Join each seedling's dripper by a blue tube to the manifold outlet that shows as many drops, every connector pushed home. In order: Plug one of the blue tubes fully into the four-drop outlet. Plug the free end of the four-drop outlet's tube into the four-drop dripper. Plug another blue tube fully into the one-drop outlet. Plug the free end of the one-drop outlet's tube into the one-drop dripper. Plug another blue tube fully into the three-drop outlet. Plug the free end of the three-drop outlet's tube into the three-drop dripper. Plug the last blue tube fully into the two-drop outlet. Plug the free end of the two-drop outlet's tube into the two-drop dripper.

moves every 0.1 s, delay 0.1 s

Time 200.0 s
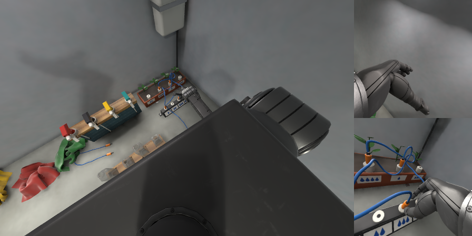C566 R506675372473596504514500599011t513522605i513556605m506537562r492534555l482533550e554622283 L389519276503531595600503496081t513510603i518411604m503411605r489410602l476412586e391538168 E466566

R497500501t500503499i500497499m499500500r500501500
Rt500505499i500495499m500500498r500500498l500500498
Rt500501500i500499500m500500501r500500499l499500500
Rt500504499i500497499m500500499r500500499l500500499
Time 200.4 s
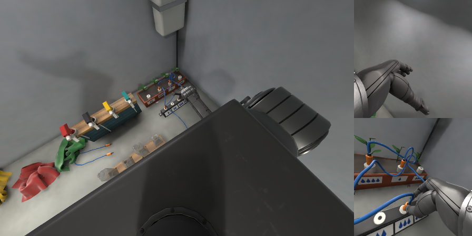C566 R505675373473596504514500599005t513527604i513552604m505537561r492534554l482533549e553622284 L389519276503531595600503496081t513510603i518411604m503411605r489410602l476412586e391538168 E466566

Rt500499501i500501501m500500502r500500501l500500501
Rt500502501i500498501m500500501
Rt500502501r500500501
Rt500504500i500495500
Rt500505500i501494500
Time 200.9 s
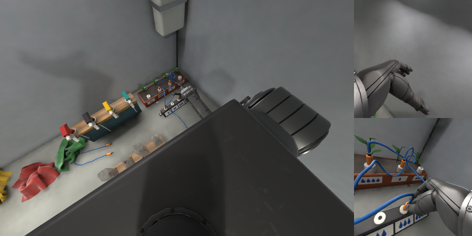C566 R505675373473596504514500599002t513529605i513551606m505537562r492534555l482533550e553622284 L389519276503531595600503496081t513510603i518411604m503411605r489410602l476412586e391538168 E466566

Rt500505500i501494500
Rt500501500
Rt500507498i501493498m500500499
Rt500509497i501491497m500500497r500500498l501500498
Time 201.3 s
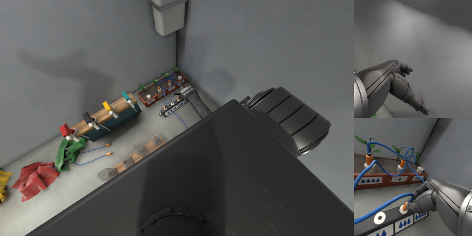C566 R505675373473596504514500599000t513530605i514547606m505537562r492534555l482533550e553622284 L389519276503531595600503496081t513510603i518411604m503411605r489410602l476412586e391538168 E466566

hold
Rm500500497r500500497
Rm500500497l500500498
Rr500500498
hold
Rm500500498r500501498l500501499
